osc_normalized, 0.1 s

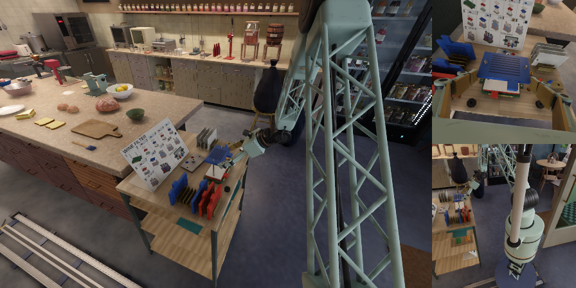R 793 -88 997, 47 55 -69, 77 -64 1, 150. Base. Head -16 37. Camera 64 185 1666, 77 -23 -60, -28 -96 0

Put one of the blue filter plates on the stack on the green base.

[0.001, 0.001, -0.028, 0.000, 0.000, 0.000, -0.65, 0.000, 0.000, 0.000, 0.000, 0.000]
